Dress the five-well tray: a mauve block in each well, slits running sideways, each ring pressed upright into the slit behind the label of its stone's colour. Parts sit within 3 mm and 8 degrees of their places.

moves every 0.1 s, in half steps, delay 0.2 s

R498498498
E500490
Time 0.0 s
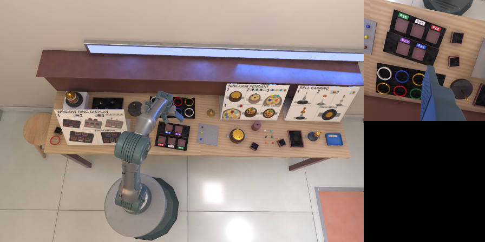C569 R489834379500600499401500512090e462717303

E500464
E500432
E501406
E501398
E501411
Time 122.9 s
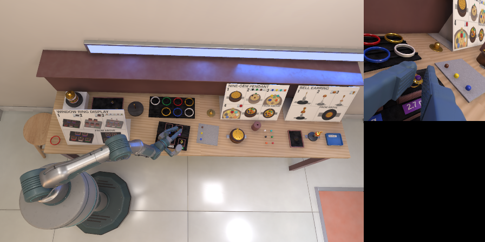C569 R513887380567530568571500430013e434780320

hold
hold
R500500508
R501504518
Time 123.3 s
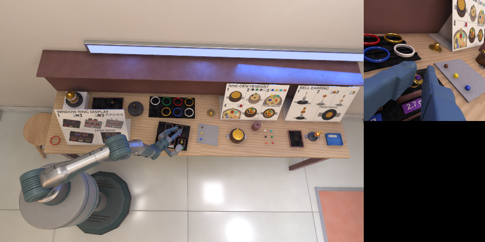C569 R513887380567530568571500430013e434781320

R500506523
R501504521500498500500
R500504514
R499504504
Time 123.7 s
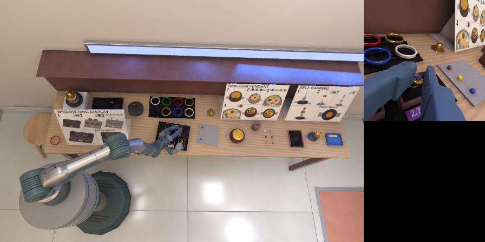C569 R514889384567530568572500430013e433783321

R497504497
R497502497
R499500499
hold
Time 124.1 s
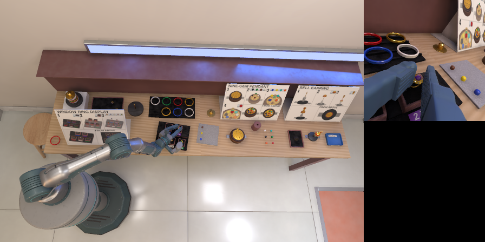C569 R514891385566530569572500431013e433785322

hold
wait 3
R494496497
hold
hold
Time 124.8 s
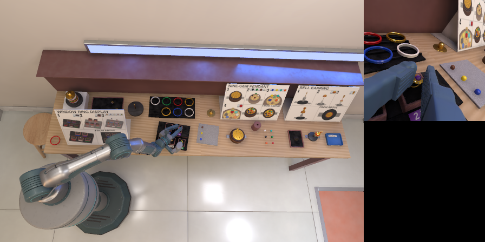C569 R514891385566530569572500431013e433785322

hold
R499498499
R499500499
hold
hold
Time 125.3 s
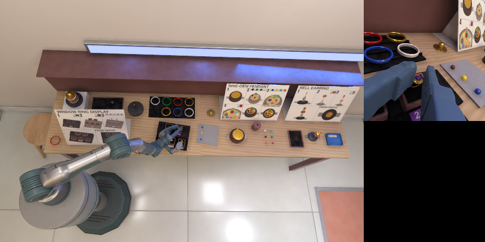C569 R514891385566530569572500431013e433785322

hold
R496498499
R496500499
R496502499
R497504500
hold
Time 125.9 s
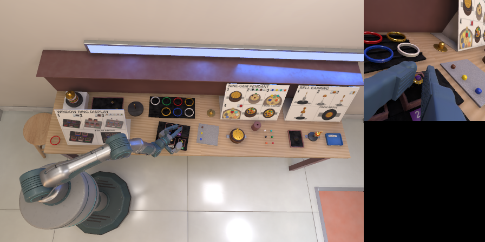C569 R513891385566530569572500431013e433786322

R499500499
hold
hold
R499498499
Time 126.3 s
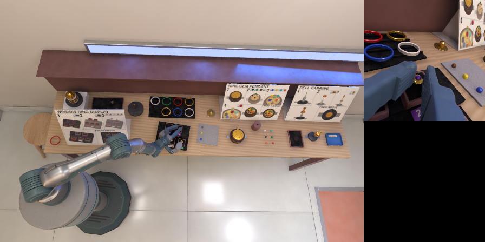C569 R513892385566530569572500431013e433787323

R499500499
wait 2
R499498499500500500510
R499496499
R500496497
R500494494
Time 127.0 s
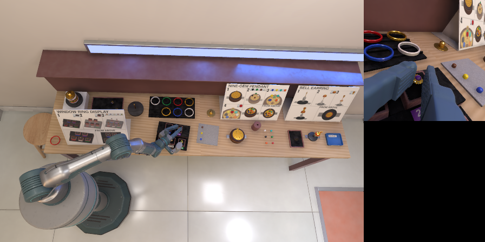C569 R513892385566530569572500431018e433787322

R500494494
hold
hold
R499484499
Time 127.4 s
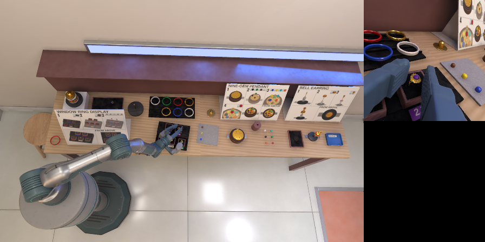C569 R514892384566530569572500431023e433787322

R499470499
R499458499
R496452501499498499500
R486446517493486493500
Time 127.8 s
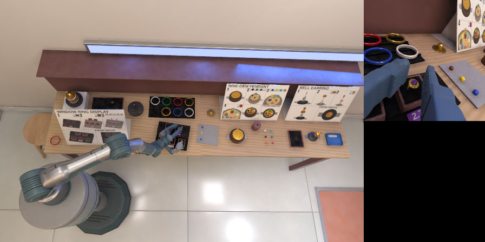C569 R514889384566530569572500431023e433784322

R473444536486472488500
R464446549481460481500
R458450554480454477500
R455454554479454472500
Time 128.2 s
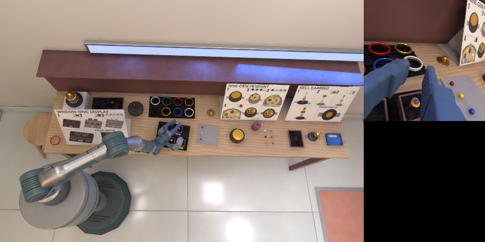C569 R510878390558531575581490441023e432774321

R455454555480454470500
R454456552479454472500
R452458548479454471500
R447462547479454468500
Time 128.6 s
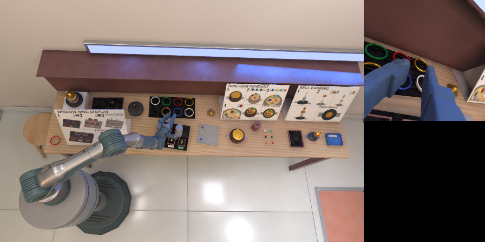C569 R501869402538534586590466474023e430767322

R443466545479454468500
R440468543480454468500
R437470541480456469500
R431474538480456470500
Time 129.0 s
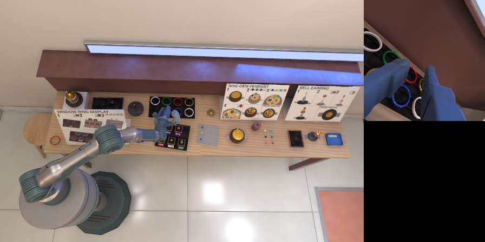C569 R490862412517542589582444511023e426761324

R428476536481454469500
R425480534480454470500
R424482532481456469500
R423482530483456468500
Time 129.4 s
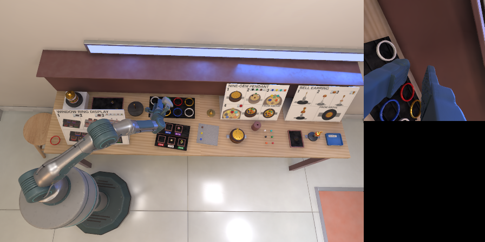C569 R476857420499554584558431544023e421755328

R423484528484454469500
R424486528484454468500
R424490525485454469500
R422496523484454470500
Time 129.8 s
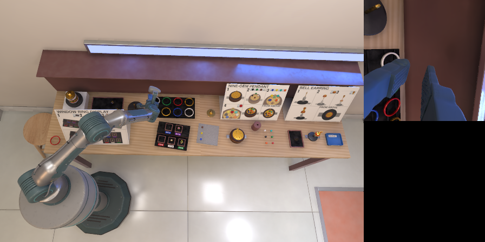C569 R460854427487566574522429567023e414748334

R421502519484454469500
R415508516484454469500
R413514513484452472500
R410524511483452474500
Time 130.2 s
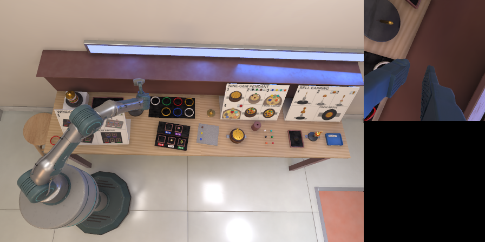C569 R444855432481578560481437576023e405744340

R410532507484452476500
R406542501485452478500
R403552498485452480500
R407564494484458485500
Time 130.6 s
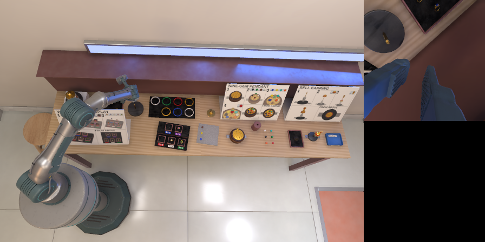C569 R425861435479588542444453568023e396742347

R412572489484464490500
R417576487485470495500
R419578486486472495500
R421578483488474496500
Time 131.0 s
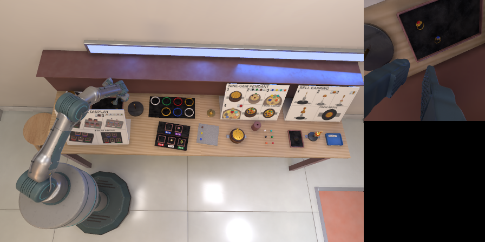C569 R406876434478594525421467552023e387747356

R424576482489474497500
R436564486491478496500
R449550491494482496500
R472524495497490499500
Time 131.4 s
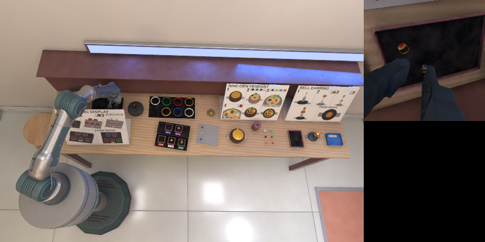C569 R390893431477596512411474538023e381757364

R490506495
R499496498500500500500
hold
hold
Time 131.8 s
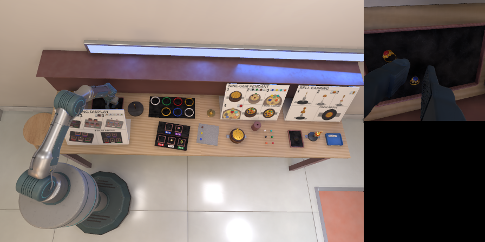C569 R385898430477597508409476533023e377761368

R496502506
R495506515500498500500
R493512522
R492516524500498500500
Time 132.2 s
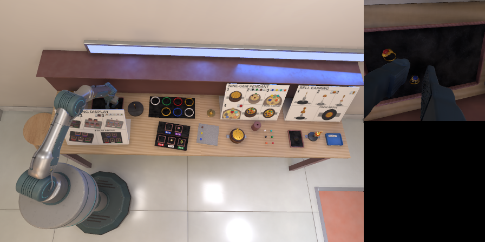C569 R385899431477597508409476533023e377762368

R493518515
R498518505
R499516498
R499512498
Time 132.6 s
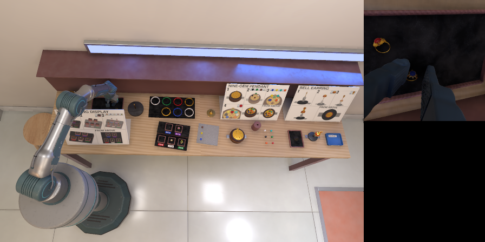C569 R384903435477597507408476532023e376768370

R499510498
R499506498
hold
hold
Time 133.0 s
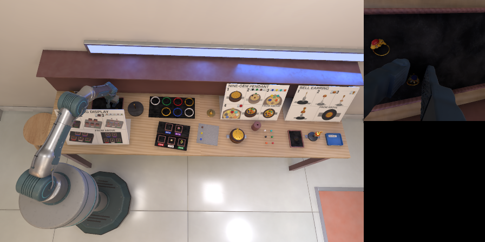C569 R384906435477597507408476532023e376771371

R497500499
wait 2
R497500499501498504497
R497498499502498506500
hold
R498500501503500501500
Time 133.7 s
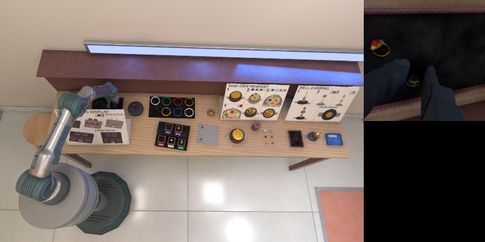C569 R384906435476597508408475532023e377772371

R497498499
hold
hold
hold
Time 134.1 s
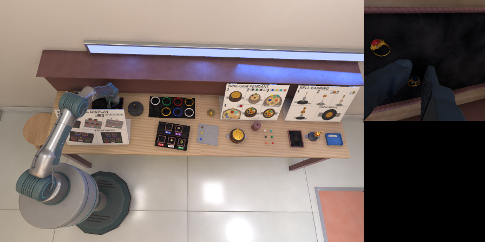C569 R384906436475596509409473531020e377772370

R497498499501500504497
R497498499503500508500
hold
hold
hold
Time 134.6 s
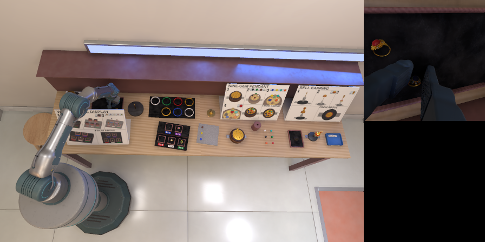C569 R384906436472596510410471531017e378773370

hold
hold
hold
R497498499501500502497
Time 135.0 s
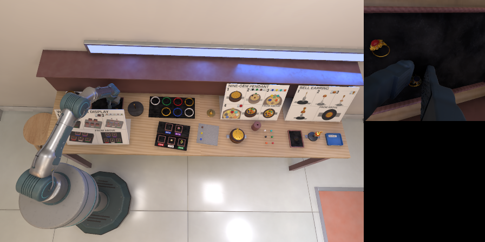C569 R384907436471595510410470531017e379773370

R497498499502500506500
hold
hold
hold
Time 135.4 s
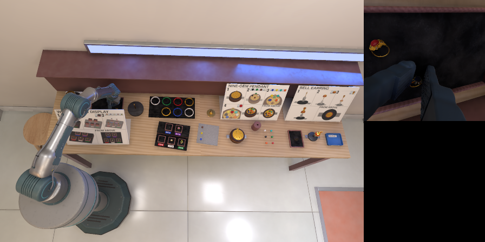C569 R384906436470595510410468531015e379773370

hold
R499498496500500500495
R499496496
hold
hold
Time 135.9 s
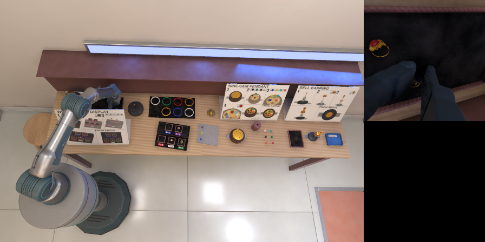C569 R384907436469594511411467530014e380773370

hold
R499480496
R501460496500502500500
R509436495501508502500
